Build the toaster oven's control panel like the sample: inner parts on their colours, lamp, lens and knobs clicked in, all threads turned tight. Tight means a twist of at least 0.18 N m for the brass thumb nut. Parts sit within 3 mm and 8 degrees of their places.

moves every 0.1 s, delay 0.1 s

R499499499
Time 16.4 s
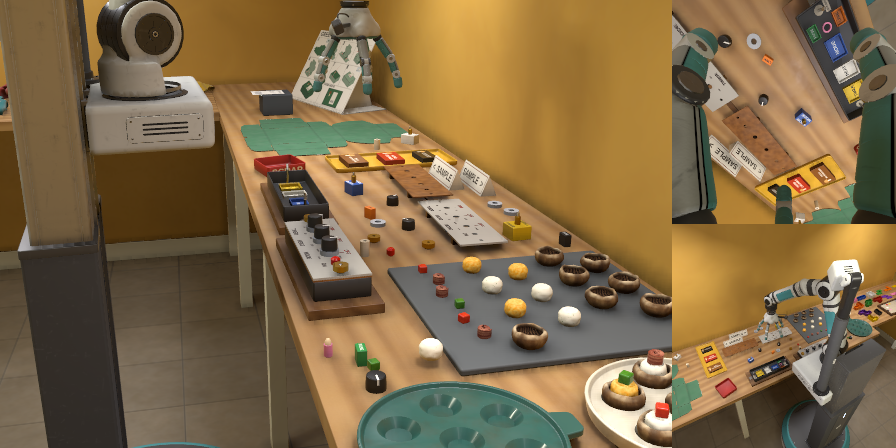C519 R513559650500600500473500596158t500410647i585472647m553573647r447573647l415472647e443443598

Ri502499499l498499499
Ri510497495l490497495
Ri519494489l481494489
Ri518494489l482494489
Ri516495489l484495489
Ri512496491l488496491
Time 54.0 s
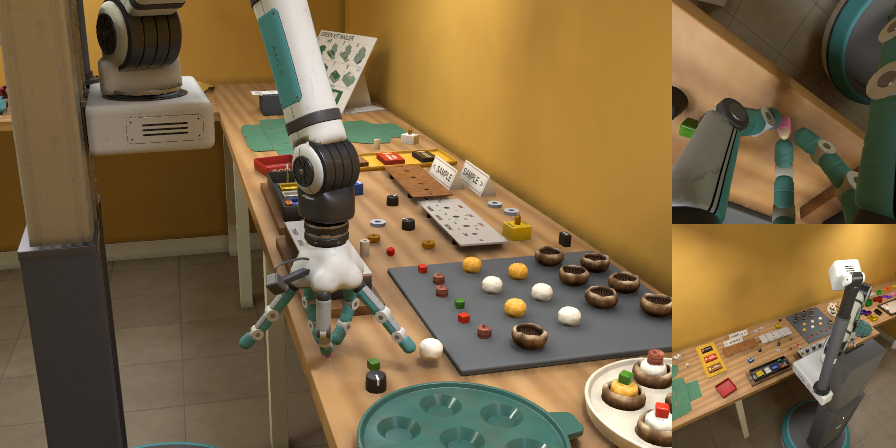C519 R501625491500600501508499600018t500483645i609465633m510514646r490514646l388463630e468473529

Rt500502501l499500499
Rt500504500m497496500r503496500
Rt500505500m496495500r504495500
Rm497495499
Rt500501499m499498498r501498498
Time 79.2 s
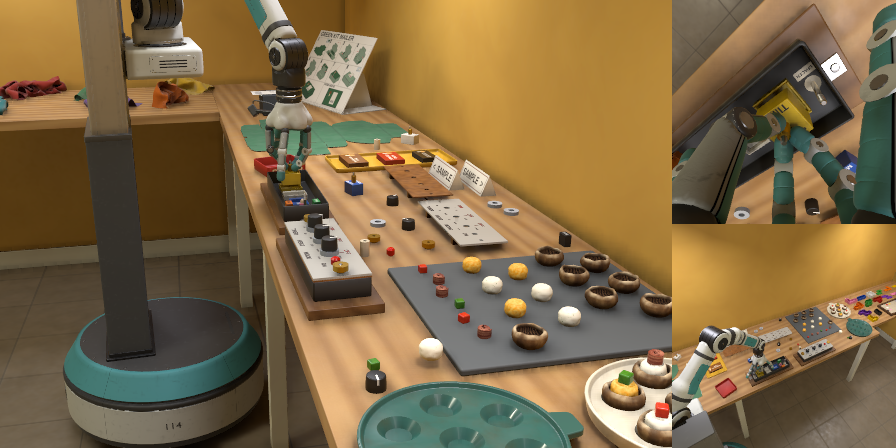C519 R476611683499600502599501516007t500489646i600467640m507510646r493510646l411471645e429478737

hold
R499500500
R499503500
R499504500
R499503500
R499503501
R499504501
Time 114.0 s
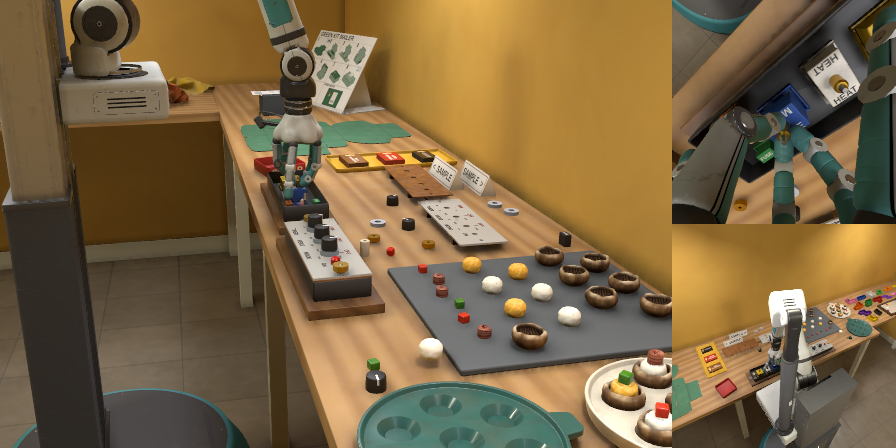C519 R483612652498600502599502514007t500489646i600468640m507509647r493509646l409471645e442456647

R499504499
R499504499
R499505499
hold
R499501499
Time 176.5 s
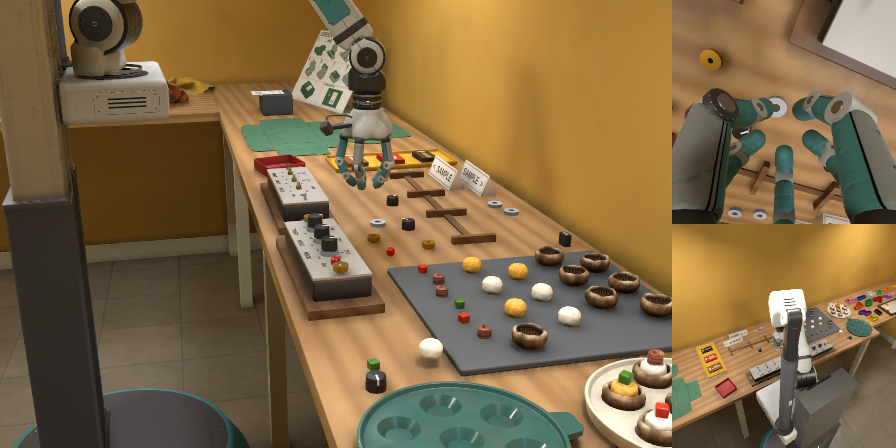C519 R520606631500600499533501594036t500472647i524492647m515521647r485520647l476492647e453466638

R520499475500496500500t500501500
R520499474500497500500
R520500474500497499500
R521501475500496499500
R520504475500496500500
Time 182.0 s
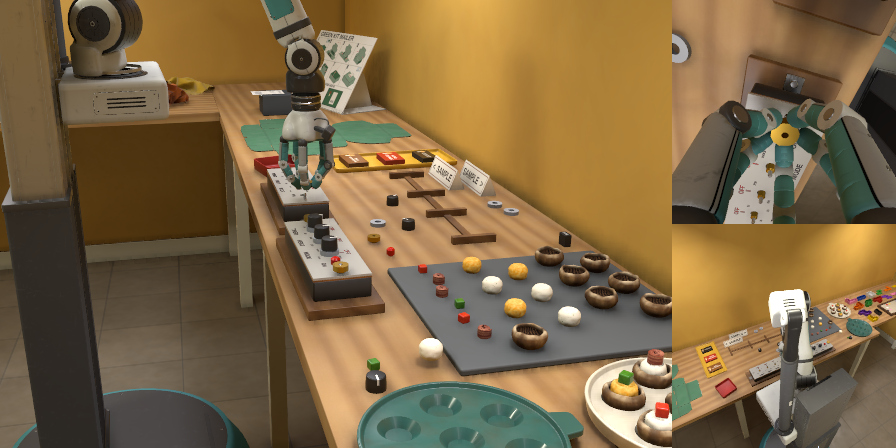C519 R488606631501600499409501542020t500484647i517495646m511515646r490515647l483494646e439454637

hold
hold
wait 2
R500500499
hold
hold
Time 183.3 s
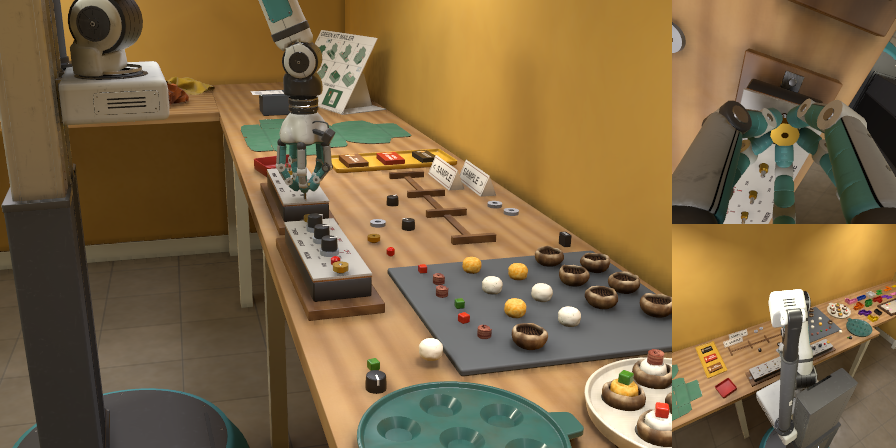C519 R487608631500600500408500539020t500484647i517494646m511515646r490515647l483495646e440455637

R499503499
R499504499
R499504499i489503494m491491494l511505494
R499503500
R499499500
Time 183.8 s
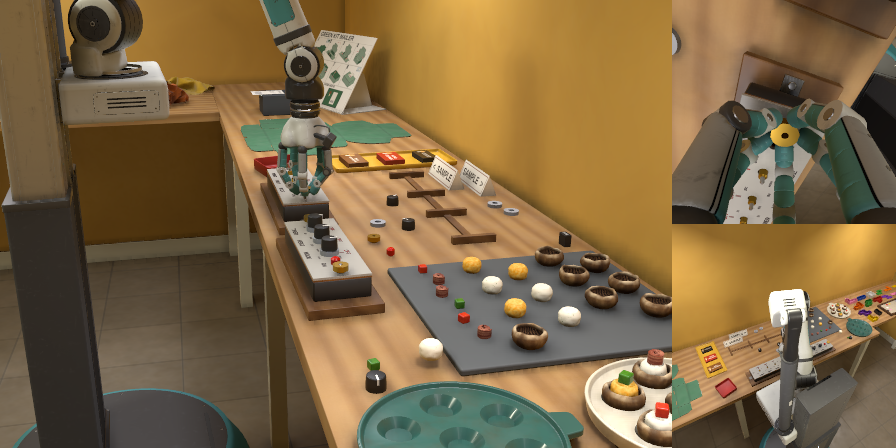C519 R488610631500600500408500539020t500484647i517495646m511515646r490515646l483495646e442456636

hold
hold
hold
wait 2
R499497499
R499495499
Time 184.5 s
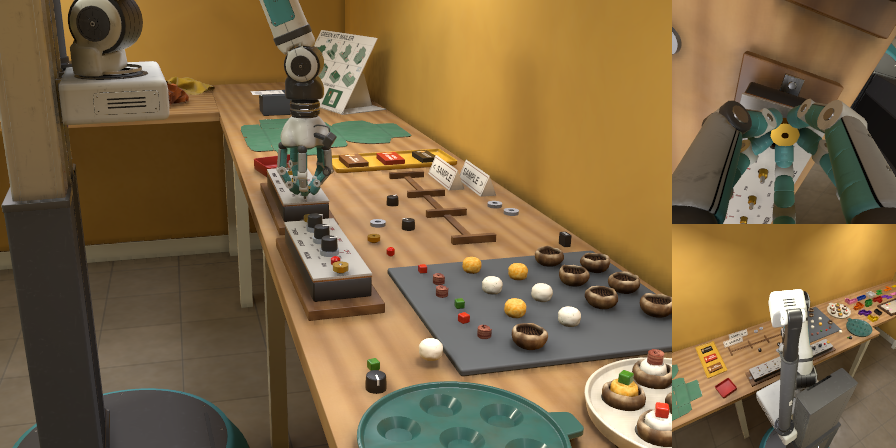C519 R488610631499600500408500539020t500484647i517495646m511515647r490515646l483495646e442456636

R499494500
R498495500
R499497500i489502494m490491493
hold
hold
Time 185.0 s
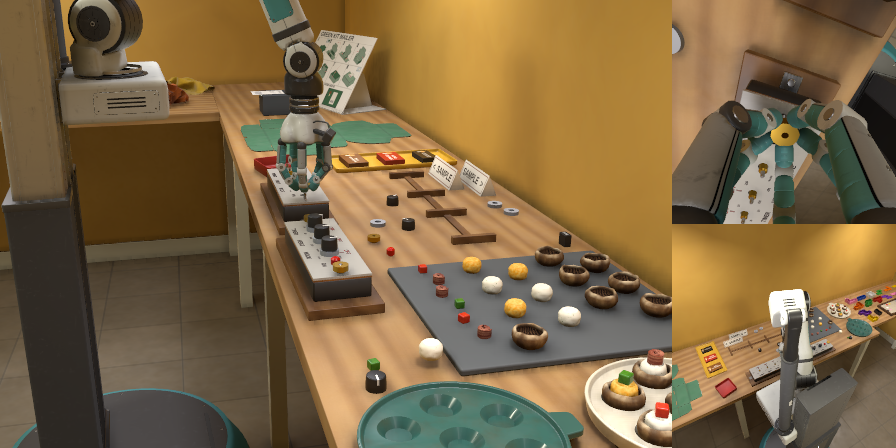C519 R487608631500600500408500539020t500484647i517495646m511515646r489515646l483495646e440455637

hold
R498500500
R498502500499500499500
R498503500
R499503500
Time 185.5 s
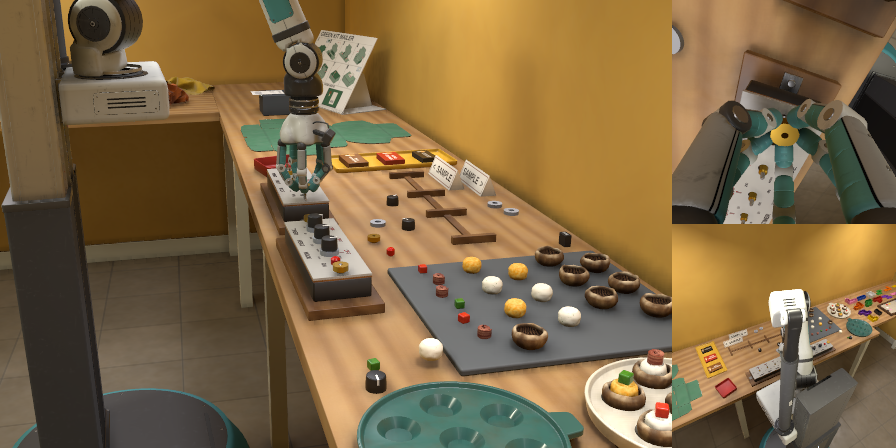C519 R487608631500600499408501539020t500484647i517495646m511516646r489515646l483495646e441455637

R499503500
hold
R499499499
hold
hold
hold
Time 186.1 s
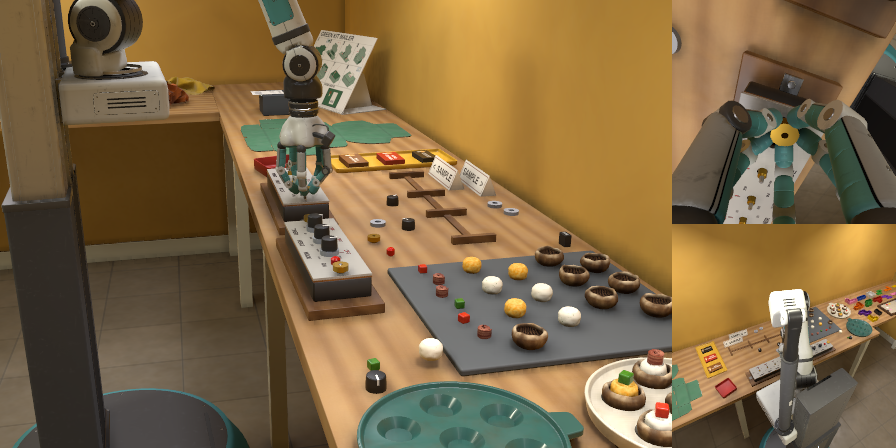C519 R487609631500600499408501539020t500484647i517495646m511516646r489515646l483495646e441456637

R499501500
R499502500
hold
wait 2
R499500500
R500500499
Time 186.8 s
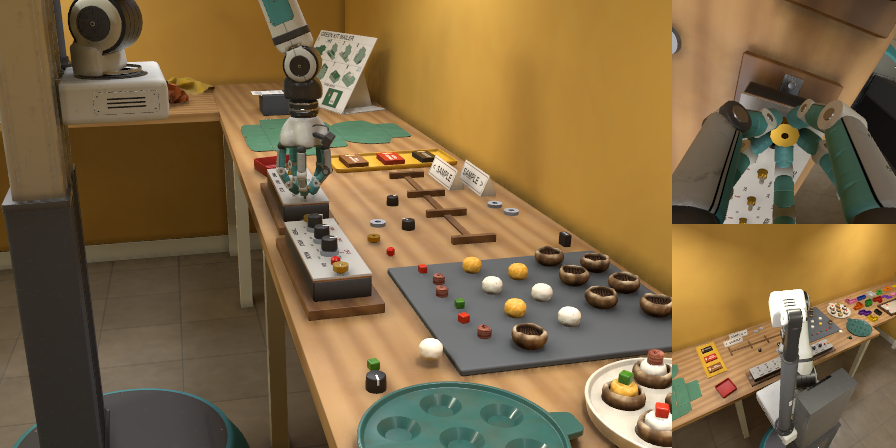C519 R487610631500600499408501539020t500484647i517495646m511516646r489515646l483495646e442456637

R499500499
R498498499
hold
R498499500
R499498501
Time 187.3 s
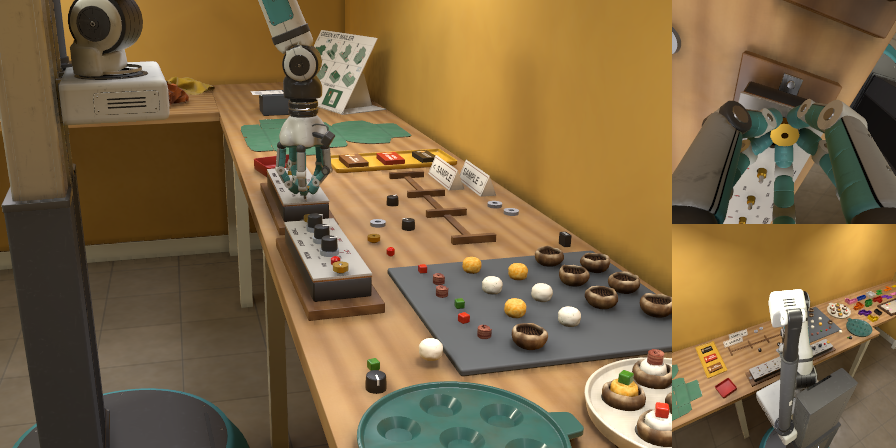C519 R487609631500600499408501539020t500484647i517495646m511516646r489515646l483495646e441456637

hold
R500500500
R499501500
R499501500
R499501500
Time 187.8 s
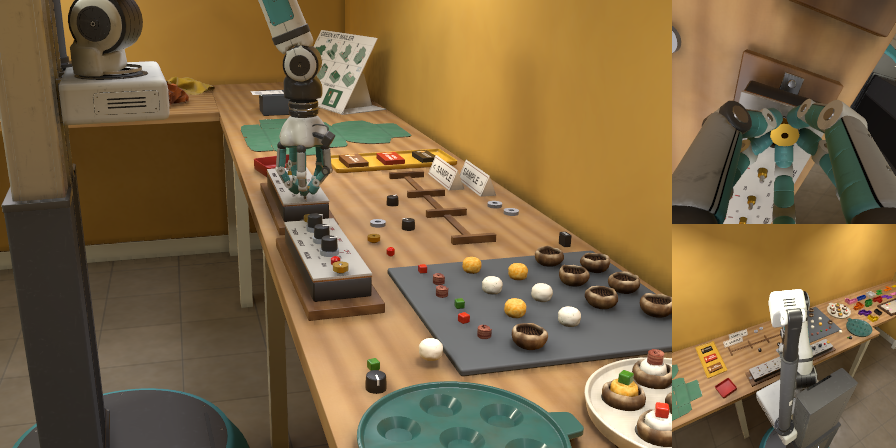C519 R487610631500600499408501539020t500484647i517495646m511516646r489515646l483495646e442456637

R499502499
R499502500
R499501500
R499501500
R499501499
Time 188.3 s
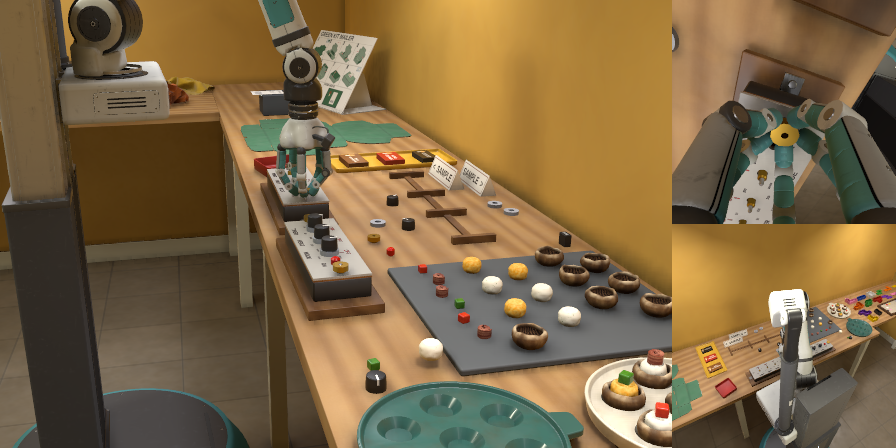C519 R487611631500600499408501539020t500484647i517495646m511516646r489515646l483495646e442456637

R499501499
R499502500
R499502500
hold
R499501499
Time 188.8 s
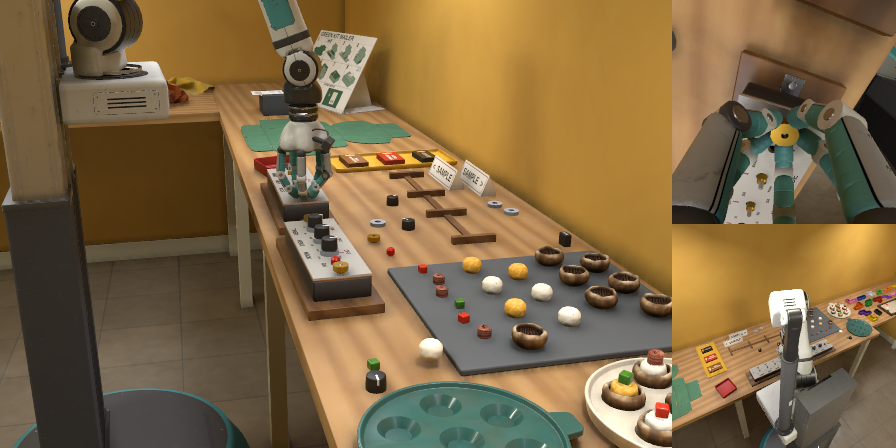C519 R487612631500600499408501539020t500484647i517495646m511516646r489515646l483495646e443457637

R499501499t500510495i490501495m491491494r508490494l512506493
R499502499
hold
R499503500501500500500
R499502500
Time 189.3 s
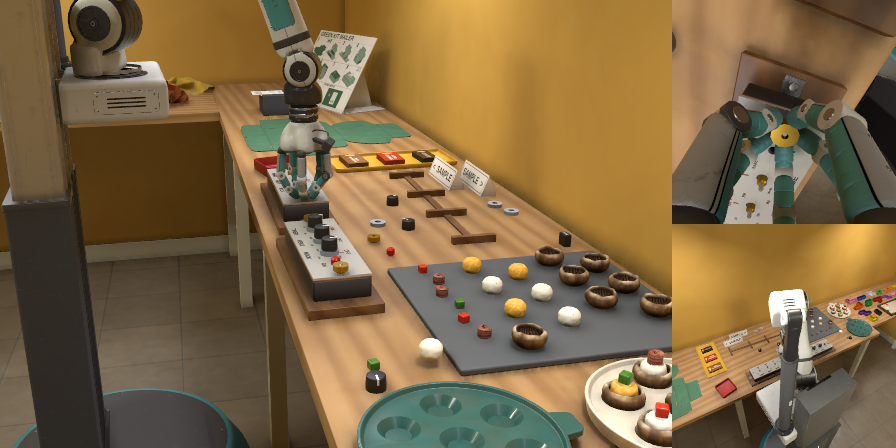C519 R487612631500600499408501539020t500484646i517495646m511516646r489515647l483495646e444458637

hold
hold
R499501499
R499499500
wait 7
R499500499
hold
hold
R499500499500522500500i489502495m490490493r509489493
R499500499500543500500t500511494i488502494m490489492r510488492l512506493
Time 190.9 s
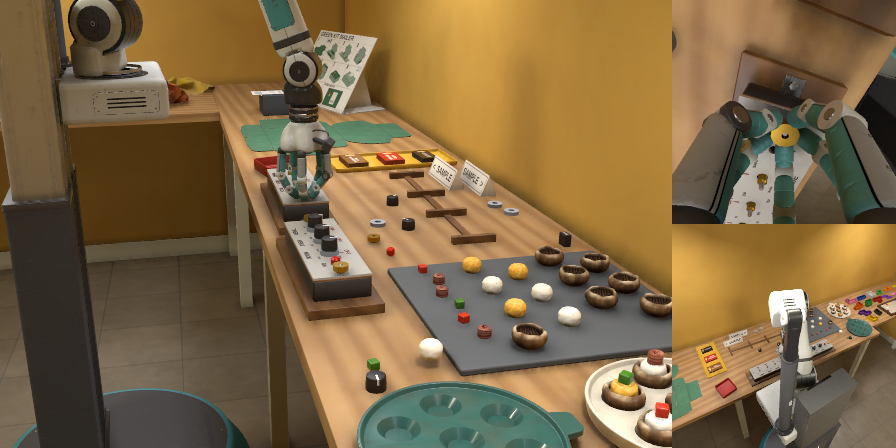C519 R487612631500600500408500539020t500484646i517495646m511516647r489515647l483495646e444457636

R499500499500551500500r509488492
R498500499500552500500m489490492
R498500500500552500500
R498500500500552500500
R498500500500552500500
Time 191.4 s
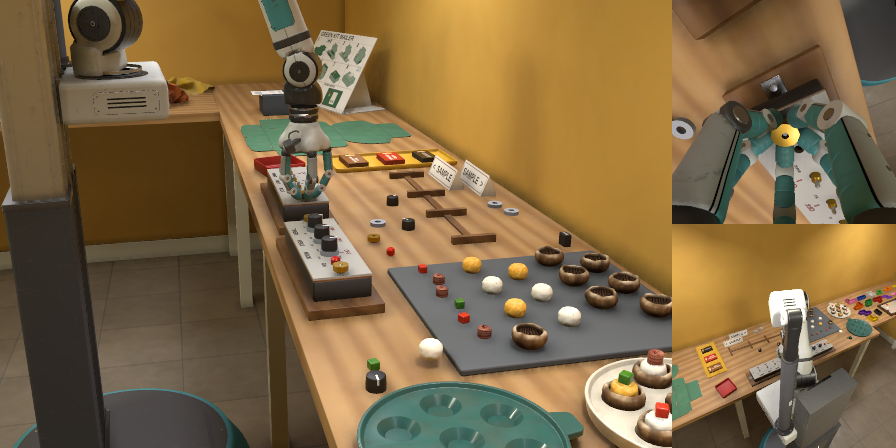C519 R487612631500600500472500596020t500484646i517494646m511515646r490515646l483495646e444458636

R499500500500552500500
R499500500500552500500
R499500500500552500500
R499500500500552500500
R499500500500552500500i489503495r508488493l513505493
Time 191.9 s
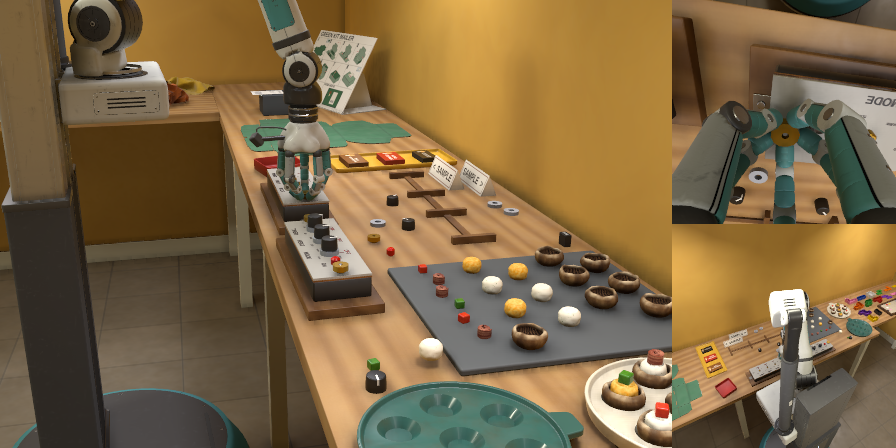C519 R487612631500600500564500577020t500484646i517494646m511515646r490515646l483495646e444458636

R499500501500552500500
R499500501500553500500
R500500500500554500500
R500500500500554500500
R500500500500554500500
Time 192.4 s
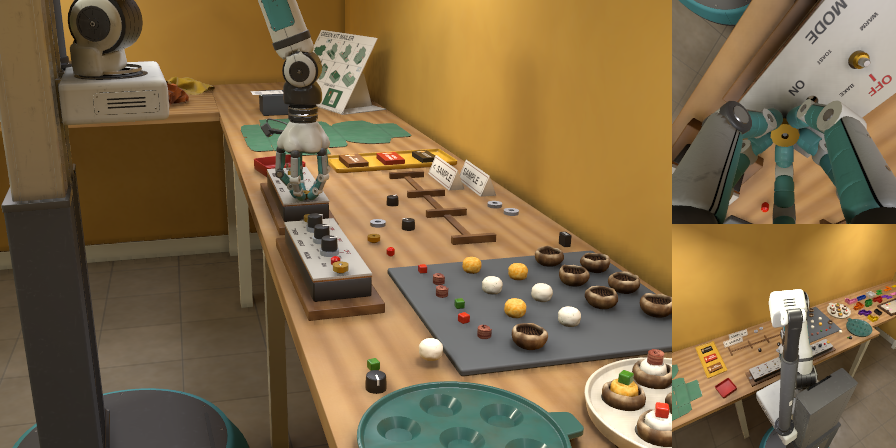C519 R487612632499600500599501490020t500484646i517495646m511516646r489515647l483495646e444458637

R500500500500555500500
R500500500500555500500
R500500500500554499500
R500500500500554499500
R500500500500553500500
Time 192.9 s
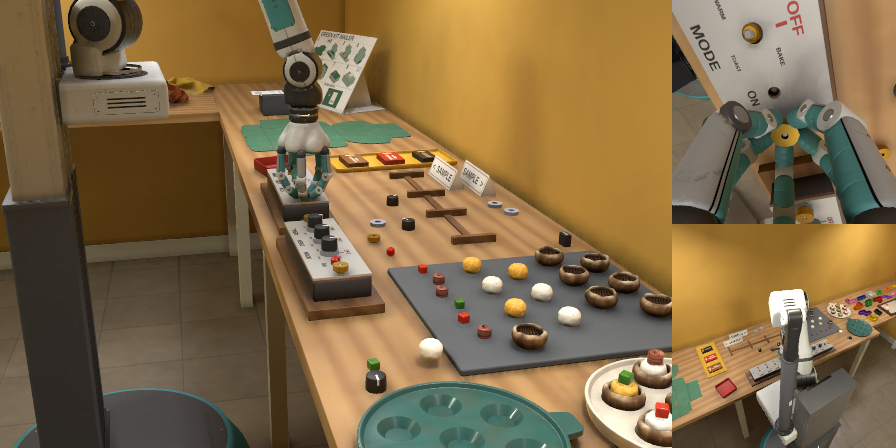C519 R487612632500600500544500410020t500484646i517495646m511516646r489515647l483495646e444458637

R500500499500552500500
R500500499500552500500
R500500499500552500500
R500500499500552500500
R500500499500552500500t500509495i490502495m490491494r508489493l512505494
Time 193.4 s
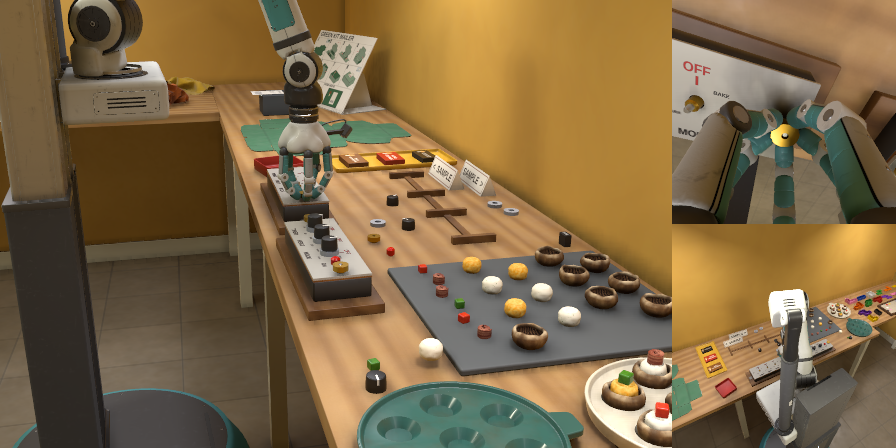C519 R487612632500600500450500413020t500484646i517495646m511516646r489515647l483495646e444458637

R500500499500552500500t500504498i496501498m495496497r504495497l505502497
R499500499500552499500t500499500i501500500m500499500r500500501l500500499
R499500499500543499500m500501500r499500500l499500500
R499500499500522500500t500499500m500501500r499500500
Ri501500500r499500499l499500500
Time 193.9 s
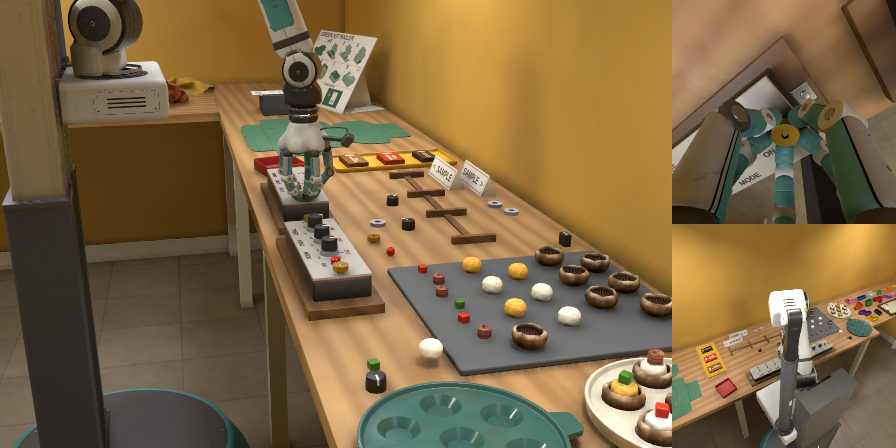C519 R487612632501600500401501487023t500482647i518495647m512517647r489516648l482495646e444458636

Rt500498500i502499500m501501500r499501500l498499500
R499500500500500500500t500493500i505498500m503505499r497504499l495498500
Ri504498500m504505499r497504499
Rt500496500m502503500r498502500l497499500
R499499499500490500500m500500501
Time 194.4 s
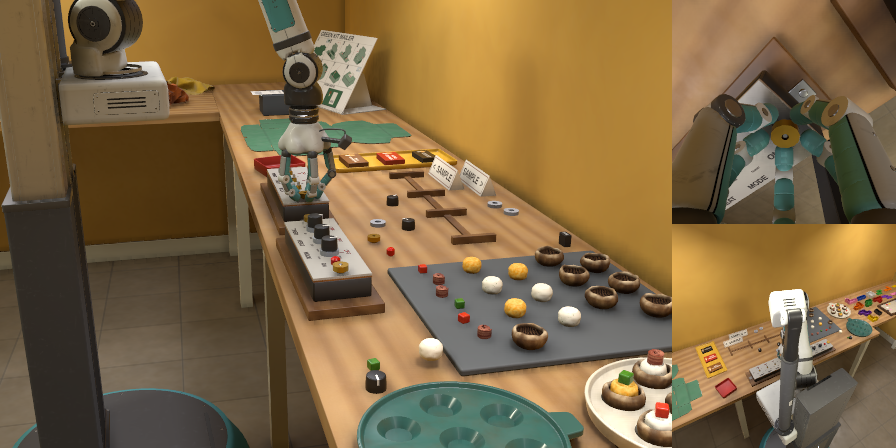C519 R487613632500600500400500493032t500477647i522493646m515520646r486519646l478493646e444458636

R499499500500470500500m499498501
R499499500500454500500m499498500
R499499500500448500500
R499499500500448500500
R499499500500448500500
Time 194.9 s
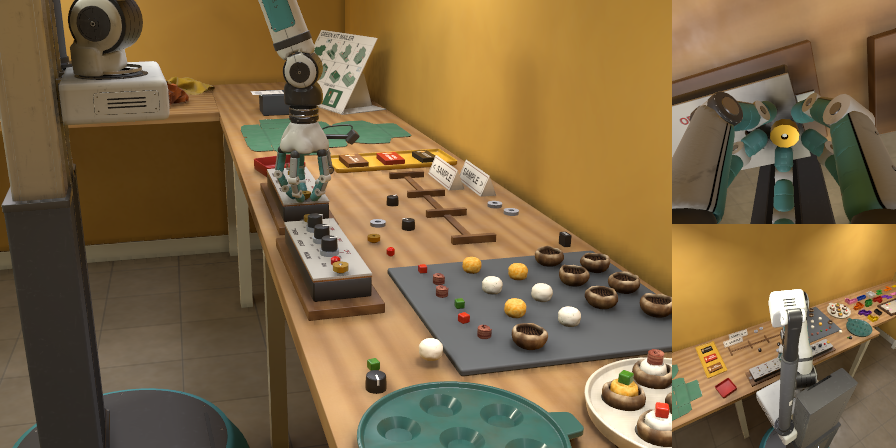C519 R487613632500600500421500439033t500476647i523493647m515520647r485520647l477493646e444458637

R499499500501448500500
R499499500501448500500
R499500499500447500500
R498500499500447500500
R498499500500448500500
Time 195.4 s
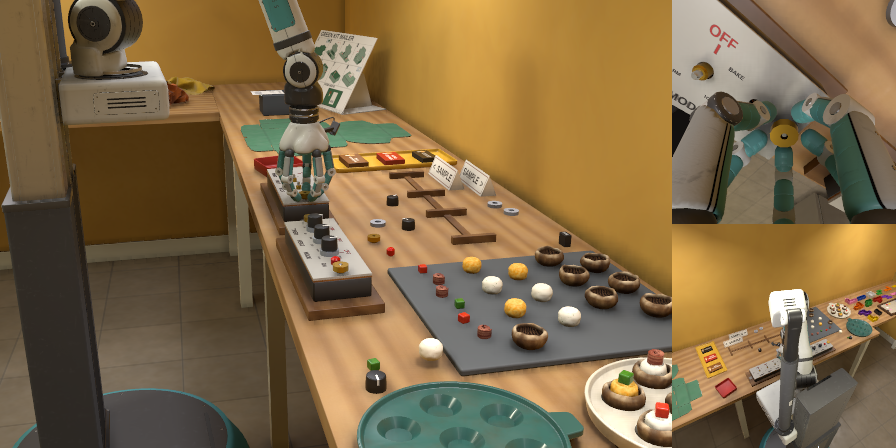C519 R487613632499600500517500401033t500476647i523493647m514520647r485520647l477493646e444458637

R499499500500448500500
R499499499500448500500
R499500499501448500500
R499499499501448500500
R499499499500447500500
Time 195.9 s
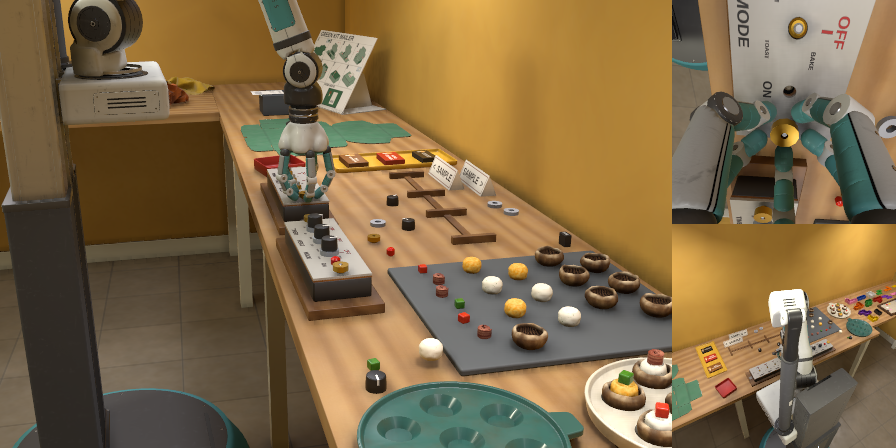C519 R487613632499600500586501450033t500476647i523493647m514520647r485520647l477493646e444458637

R499499499500447500500
R499500499500448500500
R499500499500448500500
R499499499500448500500
R500499499500448500500
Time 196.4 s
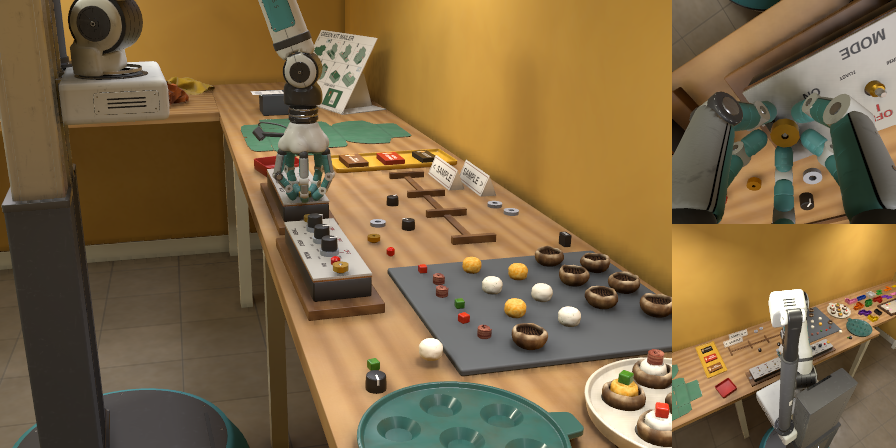C519 R487613631499600500590501544033t500476647i523493647m514520647r485520647l477493646e444458637

R500499499500447500500
R499499500500447500500
R499499500500448500500
R500499500500448500500
R500500499500448500500
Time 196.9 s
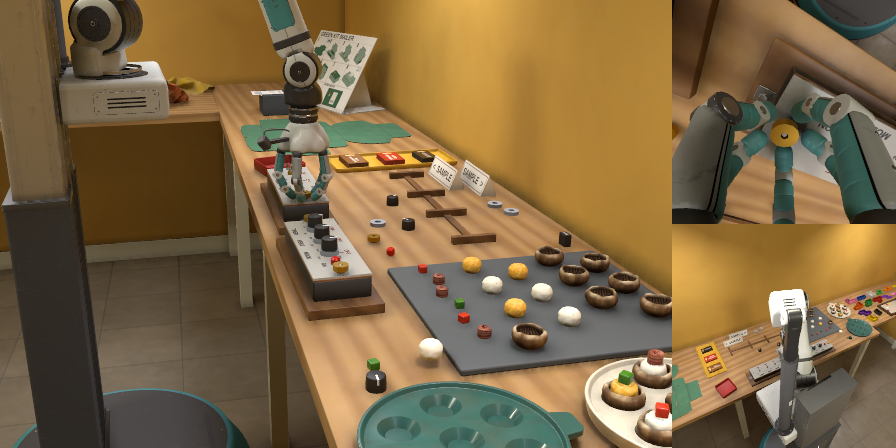C519 R487612631500600499514501599033t500476647i523493647m514520647r485520647l477493646e444458637

R500500499501448500500
R499499500501448500500t500502500i499500500m499499500r501499500l501500500
R499499500500447499500t500505500i496501500m497496500r503496500l504501500
R500499500500447499500t500505500i495501500r504495500l505501500
R500499500500459500500t500506500i495502500m497496500r504495500l505501500
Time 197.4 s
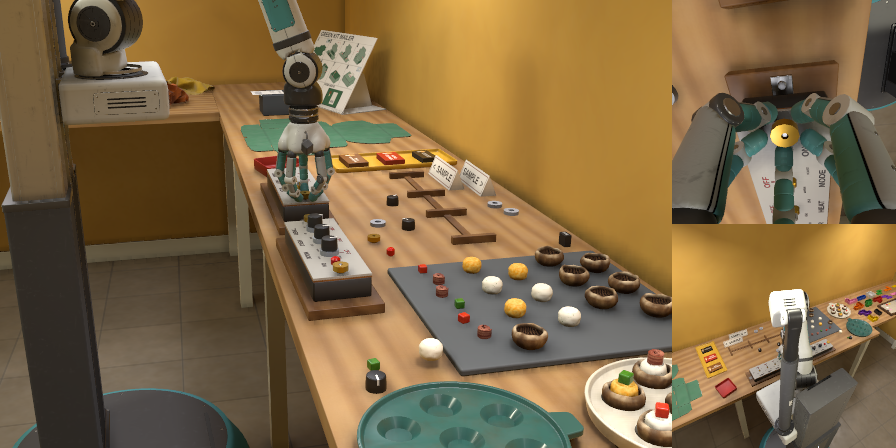C519 R487613631500600500426500567030t500478647i522493647m514519647r486519647l478493647e444458636

R499499500500481500500t500505500i495502500m497496500r504495499l505501500
R499500499500495500500t500505500i495502500m500499500r501499499l505502500
R499500499t500501499i499500499l505502500
Rt500504498i495502497m496494497r505494497l504501498
R498500499500512500500t500507496i490503494m492489494r509489494l509502494
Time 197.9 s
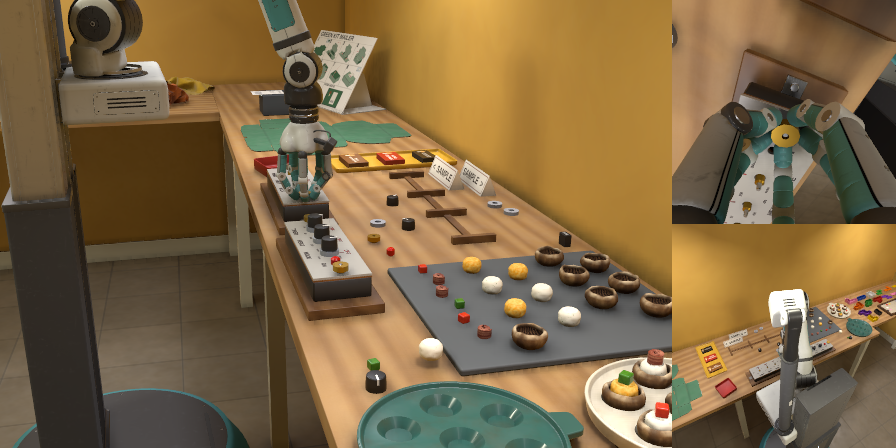C519 R487612631500600500406500535023t500483647i518494648m512517648r487516648l483495648e444458636

R498500499500533500500t500509495i487504493m491487492r511487492l512503492
R499499499500547500500t500510495i487505493
R499499499500552500500i487506493m490488492l513504493
R499499499500553500500t500510495r511488492
R498499499500553500500i487507493
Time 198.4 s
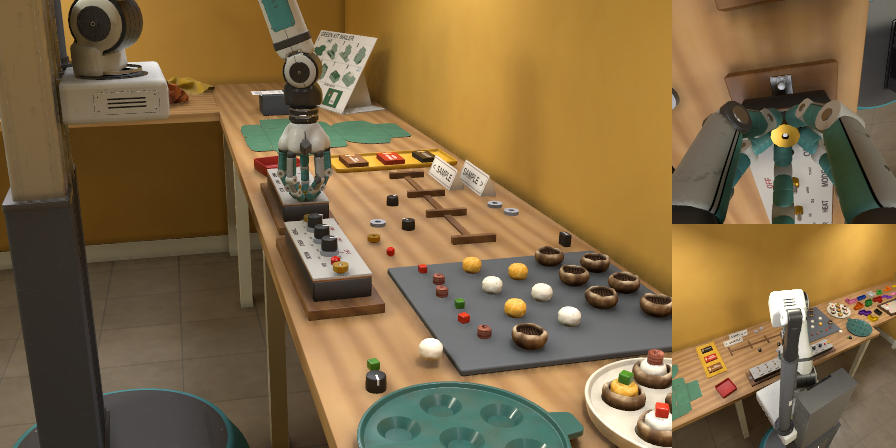C519 R487613631500600500443500582020t500484647i516493647m511515647r488514647l483495646e444458636

R498499500500552500500l514503493
R498499500500552500500
R498499500500552500500
R499499500500553500500
R499499500500553500500
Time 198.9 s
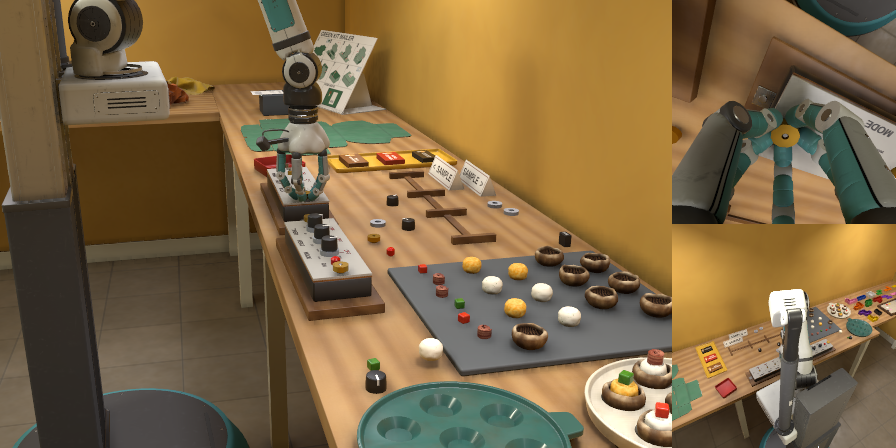C519 R487613631500600500536500593020t500484647i516494647m511515647r488514647l484495647e444458636

R499499500500552500500
R499499501500552500500
R499499501500552500500
R499499500500553500500i487508492l514502492
R500499500500553500500
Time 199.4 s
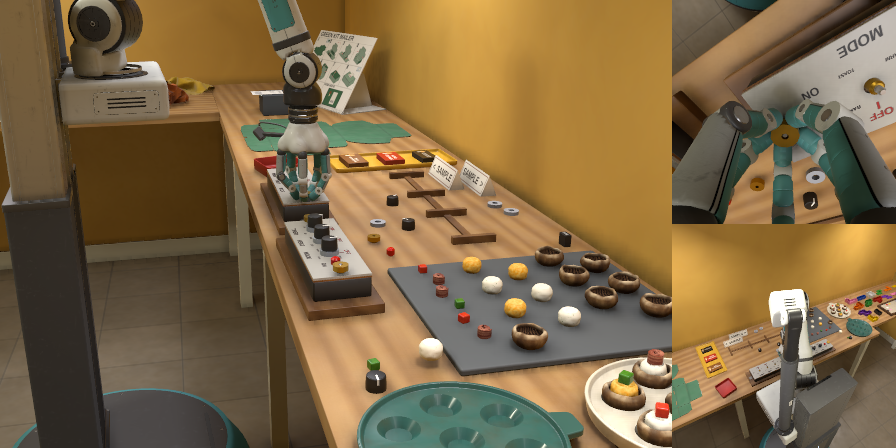C519 R487613631500600500598501522020t500484647i516494647m511515647r488514647l484495647e444458637

R500499500500552500500
R500499500500552500500
R500499500500553500500
R500499500500553499500
R500499500500552499500
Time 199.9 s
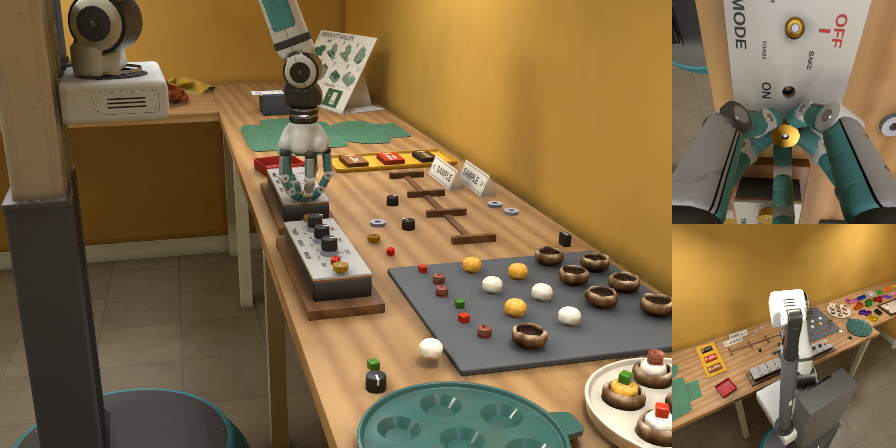C519 R487613632499600500572501431020t500484647i517494647m511515647r488514647l484494646e444458637

R500499500500552500500
R500499500500552500500
R500499499500552500500
R500499499500553500500
R500499499500553500500
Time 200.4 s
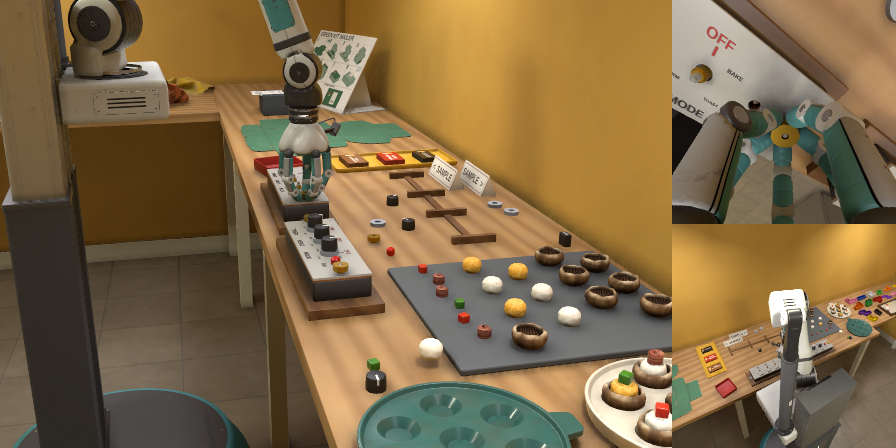C519 R487613632500600500484500401020t500484647i517494647m511515647r488514647l484494646e444458637

R500499499500552499500
R500499499500552499500t500508496i490506494m492491494r510491493l511502494
R500499499500553500500t500503499i496502498m497496498r504496498l504501498
R500499499500552500500t500499500i501500500m501500500r499500500l499500500
R499499499500539500500
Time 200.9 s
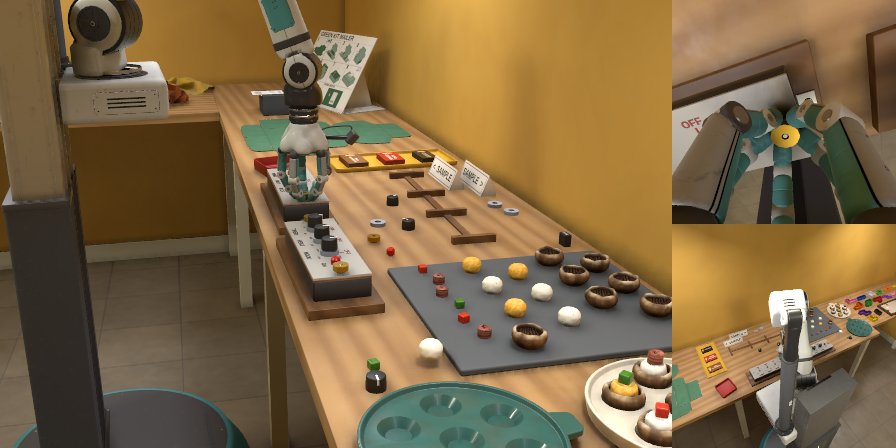C519 R487613632500600500409500459020t500484647i517494647m511516647r488514648l483494647e444458636

R499500499500518500500t500499500i501500500m500500499r500500499l500499500
Rm500501499r500500499l500499499
Rt500497500i502500500m501502500r499502500l498499500
Rt500493499i506498499m503505499r497505499l494497499
Rt500494500m503504500
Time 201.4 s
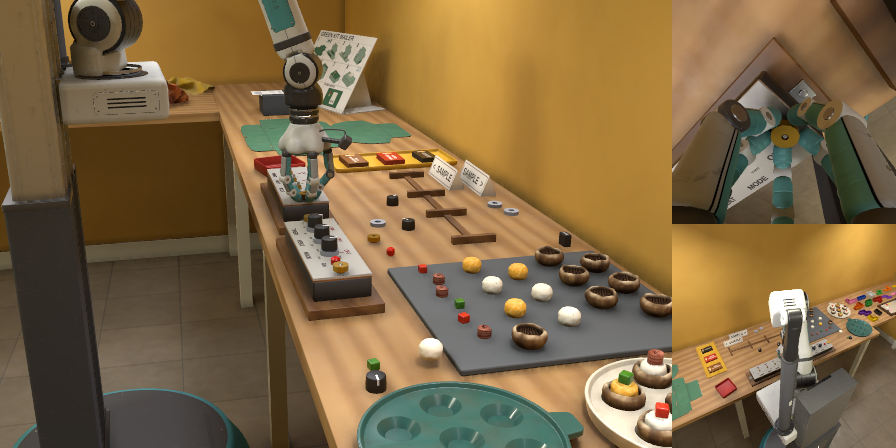C519 R487613632500600500400500493025t500482647i519494647m513517647r486516647l481494647e444458636

Rt500496500i503499500m501502500r499504499l497499500
R499499500500492500500r501501500
R499498500500472500500m500499500
R499498500500455500500m500499500
R499499500500449500500
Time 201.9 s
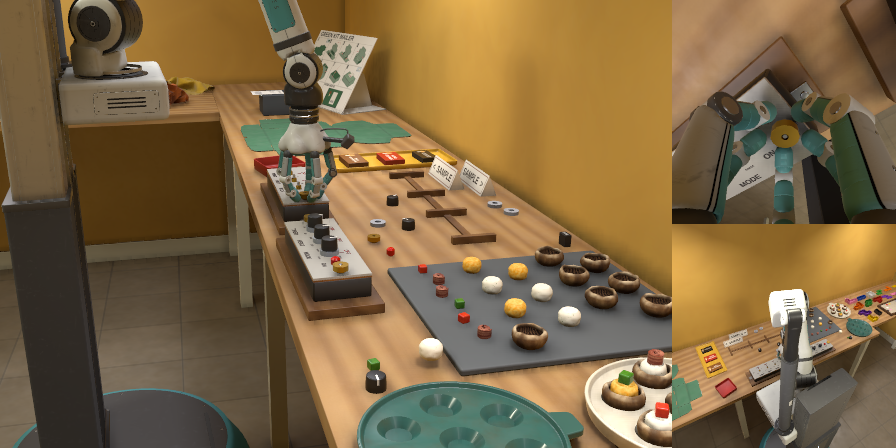C519 R487613632500600500403500474034t500475647i523492647m515520647r485520647l476492647e444458636

R499499500500448500500
R499499500500448500500
R498499500501448500500
R498499500501447500500
R499499500500447500500
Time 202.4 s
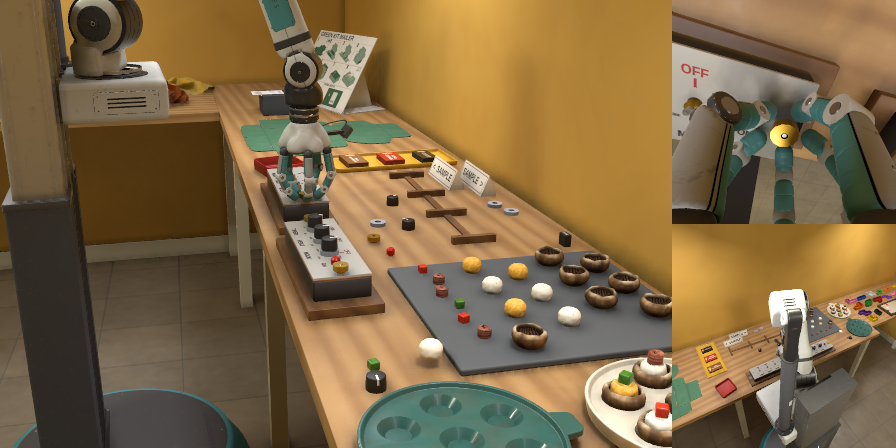C519 R487613632500600500466500406033t500475647i523492647m515520647r486520647l476492647e444458637

R499500500500448500500
R499500499500448500500
R499499499500448500500
R499499499500448500500
R498499499500448500500
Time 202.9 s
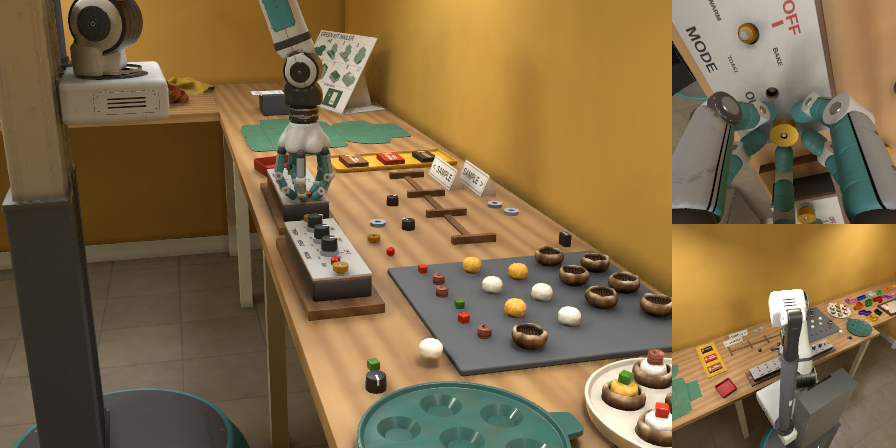C519 R487613632499600500559500419033t500475647i523492647m515520647r486520647l476492647e444458637

R498499499500447500500
R499499499501447500500
R499500499500448500500
R499500499500448500500
R499499500500448500500
